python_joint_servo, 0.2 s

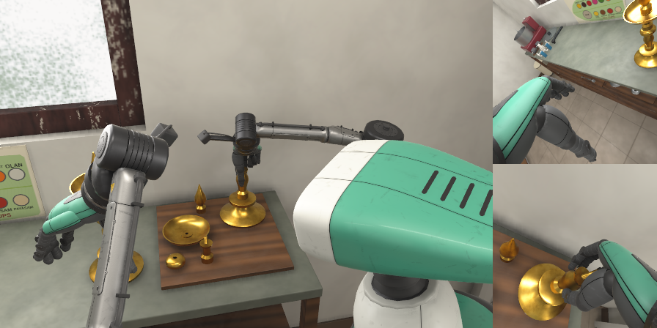R joints 136 77 -109 105 62 -101 90, 529 -464 922, -1 0 -100, 36 -93 0, 33, tips 15 23 124, 24 70 125, 6 71 125, -10 40 60, -21 40 54. L joints 120 35 -53 99 73 -115 53, 522 134 1137, 0 0 -100, -100 0 0, 96, tips 15 12 123, 21 -106 124, 4 -106 125, -13 -107 122, -28 -104 102. Torso joints 128. Base. Camera 143 514 1568, 31 -81 -50, -94 -35 -1
right.servo_j([2.381, 1.339, -1.905, 1.835, 1.079, -1.760, 1.579])
right.gripper.move(0.033)
right.move_thumb(0.015, 0.023, 0.124)
right.move_index(0.024, 0.070, 0.125)
right.move_middle(0.006, 0.071, 0.125)
right.move_ring(-0.010, 0.040, 0.060)
right.move_little(-0.021, 0.040, 0.054)
left.servo_j([2.098, 0.619, -0.917, 1.721, 1.276, -2.007, 0.924])
left.gripper.move(0.096)
left.move_thumb(0.015, 0.012, 0.123)
left.move_index(0.021, -0.106, 0.124)
left.move_middle(0.004, -0.106, 0.125)
left.move_ring(-0.013, -0.107, 0.122)
left.move_little(-0.028, -0.104, 0.102)
torso.move(0.128)
base.move(0.000, 0.000, 0.000)

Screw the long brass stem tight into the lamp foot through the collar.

right.servo_j([2.377, 1.505, -1.850, 1.911, 1.117, -1.490, 1.071])
right.gripper.move(0.037)
right.move_thumb(0.016, 0.022, 0.125)
right.move_index(0.024, 0.071, 0.125)
right.move_middle(0.006, 0.074, 0.125)
left.servo_j([2.096, 0.620, -0.917, 1.719, 1.275, -2.004, 0.921])
base.move(0.000, 0.000, 0.001)
